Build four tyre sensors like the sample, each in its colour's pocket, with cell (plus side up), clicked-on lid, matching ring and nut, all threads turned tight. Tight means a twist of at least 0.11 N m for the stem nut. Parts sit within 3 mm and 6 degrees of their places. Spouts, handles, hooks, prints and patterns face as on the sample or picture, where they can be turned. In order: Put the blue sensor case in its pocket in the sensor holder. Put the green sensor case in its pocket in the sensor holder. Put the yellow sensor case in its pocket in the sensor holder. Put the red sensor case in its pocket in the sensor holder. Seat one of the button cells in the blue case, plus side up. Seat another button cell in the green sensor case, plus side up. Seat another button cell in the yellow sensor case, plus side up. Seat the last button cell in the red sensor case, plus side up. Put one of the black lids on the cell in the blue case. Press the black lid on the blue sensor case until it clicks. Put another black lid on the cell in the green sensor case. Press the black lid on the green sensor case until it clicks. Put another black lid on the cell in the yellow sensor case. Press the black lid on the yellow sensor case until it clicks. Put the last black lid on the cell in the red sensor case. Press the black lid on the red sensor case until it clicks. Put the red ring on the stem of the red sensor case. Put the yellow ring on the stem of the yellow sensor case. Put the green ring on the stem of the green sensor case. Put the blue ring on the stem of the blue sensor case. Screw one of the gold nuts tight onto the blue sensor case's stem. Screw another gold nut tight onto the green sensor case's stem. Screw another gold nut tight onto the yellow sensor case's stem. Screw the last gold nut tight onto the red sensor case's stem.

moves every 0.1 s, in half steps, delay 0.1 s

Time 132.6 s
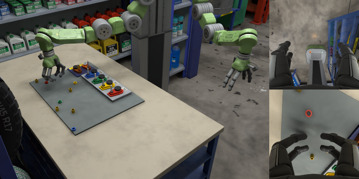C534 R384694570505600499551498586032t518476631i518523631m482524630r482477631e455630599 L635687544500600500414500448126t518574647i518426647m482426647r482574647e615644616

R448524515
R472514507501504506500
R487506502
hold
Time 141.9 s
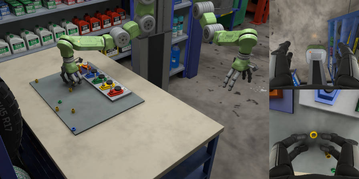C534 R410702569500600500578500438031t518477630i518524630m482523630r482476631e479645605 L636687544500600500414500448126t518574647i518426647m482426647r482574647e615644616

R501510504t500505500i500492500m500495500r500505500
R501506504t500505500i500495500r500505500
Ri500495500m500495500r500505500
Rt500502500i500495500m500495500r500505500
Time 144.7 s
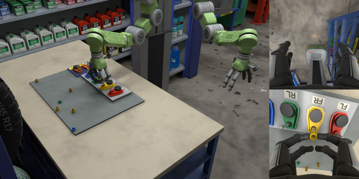C534 R453686550500600500577500436015t518484630i518514631m482509628r482491628e500644607 L636687544500600500414500448126t518574647i518426647m482426647r482574647e615644616

R507534507t500504499i500494498m500500501r500500501
R503528505t500503499i500495498m500502501r500498501
R500522502t500502499i500496498
R500518502m500503501r500497501
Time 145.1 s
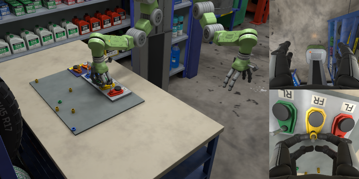C534 R454693550500600500577500436015t518483631i518514631m482510629r482491629e502648608 L636687544500600500414500448126t518574647i518426647m482426647r482574647e615644616

R500512502t500502499i500497499
Rt500502500
R501500504t500501500i500499500m500499500r500501500
R501498504t500499500i500501500
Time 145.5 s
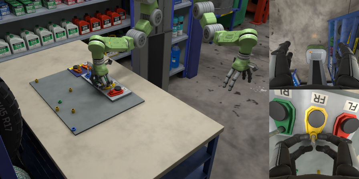C534 R454695550500600500577500436016t518483631i518515631m482511629r482489629e502649608 L636687544500600500414500448126t518574647i518426647m482426647r482574647e615644616

Rm500500499r500500499
Rt500498500i500502500m500502500r500498500
Rt500497500i500502500m500503500r500497500
Rt500495500i500506500m500508501r500492501
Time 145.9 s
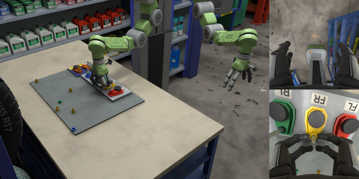C534 R454695551500600500577500436020t518481631i518517631m482512629r482488629e502649608 L636687544500600500414500448126t518574647i518426647m482426647r482574647e615644616

Rt500494499i500507499m500511501r500489501
Rt500497499
Rm500506501r500494501
hold
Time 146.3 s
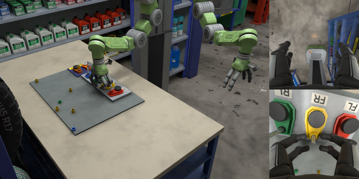C534 R454695551500600500577500436031t518476630i518523631m482522630r482479630e502649609 L636687544500600500414500448126t518574647i518426647m482426647r482574647e615644616

hold
R502494502r500499500
R500490502
R492484497500494502500
R479478490500488502500e486478485 Le500500498
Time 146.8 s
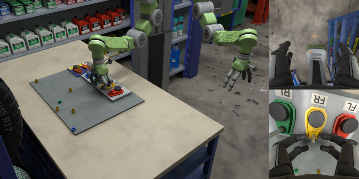C534 R454694550500600500577500436032t518476630i518524630m482523631r482477631e502649608 L636687544500600500414500448126t518574647i518426647m482426647r482574647e615644616

R459472478498474500500
R441472467498462500500
R421478457500452500500
R408486448500446500500
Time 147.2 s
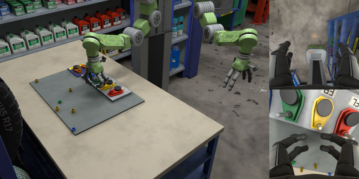C534 R446689546500600500587500450032t518476630i518524630m482523631r482477631e496644603 L636687544500600500414500448126t518574647i518426647m482426647r482574647e615645616

R400496445500442500500
R398506447498440502500
R398518449497440504500
R402528449497442504500 L501498504
